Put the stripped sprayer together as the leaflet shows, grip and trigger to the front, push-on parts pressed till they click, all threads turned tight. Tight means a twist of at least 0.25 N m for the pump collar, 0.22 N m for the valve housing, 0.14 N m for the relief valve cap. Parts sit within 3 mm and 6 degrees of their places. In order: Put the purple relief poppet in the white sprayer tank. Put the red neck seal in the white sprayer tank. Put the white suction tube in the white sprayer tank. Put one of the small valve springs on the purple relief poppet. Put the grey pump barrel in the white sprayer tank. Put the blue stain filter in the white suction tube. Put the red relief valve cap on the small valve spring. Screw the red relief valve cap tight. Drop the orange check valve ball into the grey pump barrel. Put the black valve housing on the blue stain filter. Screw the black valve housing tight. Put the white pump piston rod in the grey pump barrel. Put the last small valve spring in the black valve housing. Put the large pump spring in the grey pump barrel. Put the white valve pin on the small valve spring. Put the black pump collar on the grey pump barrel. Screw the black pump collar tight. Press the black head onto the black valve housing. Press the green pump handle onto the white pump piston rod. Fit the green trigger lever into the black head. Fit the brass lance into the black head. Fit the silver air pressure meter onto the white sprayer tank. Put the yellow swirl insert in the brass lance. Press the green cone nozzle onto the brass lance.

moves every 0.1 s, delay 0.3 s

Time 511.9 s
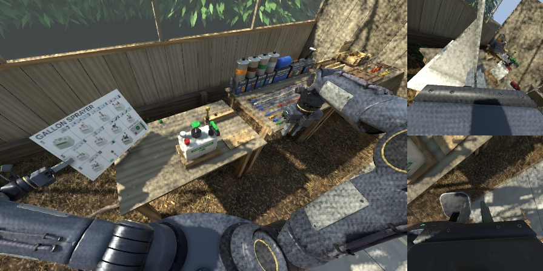C549 R586609342500600500600500500024e573537263 L344641330553515583577449460003e372582263 E500549

L502498499 B501485584
B501484585
B501484586
B502485588
B502484590
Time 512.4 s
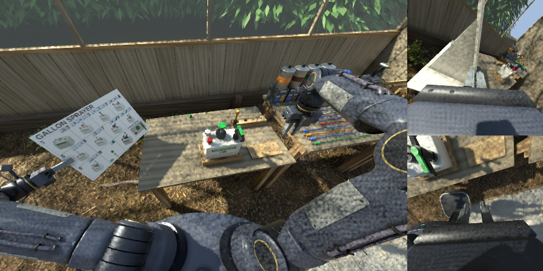C549 R586609342500600500600500500024e573537263 L344641329553515583577449460003e373582263 E500549

B502483589
B501482589
B500483590
B500485588
B500485588
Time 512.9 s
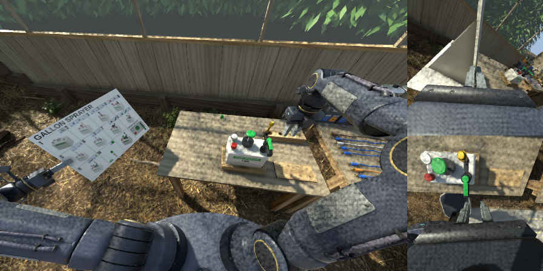C550 R585610340500600500600500500024e571537257 L343640327553515583577450460003e370582259 E500549

B501485587
B502484589
B502484589
B501485585
B501484586
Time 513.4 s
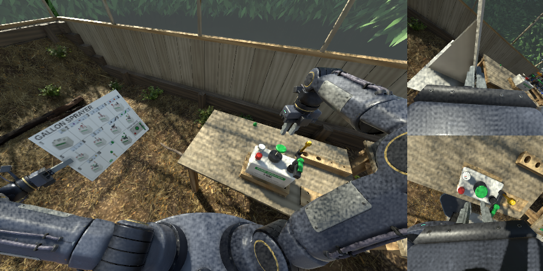C549 R583609342500600500600500500024e569537261 L341640329553515583577450460003e368584263 E500549

B501485582
B501485583
B501485582
B500486578
B501486576
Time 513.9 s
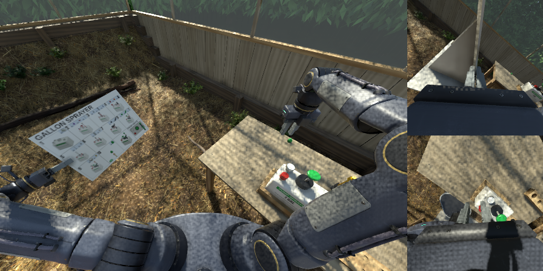C549 R583609342500600500600500500024e569537262 L341640330553515583577450460003e367584263 E500549

B501486574
B502486571
B501487568
B500488565
B500490561
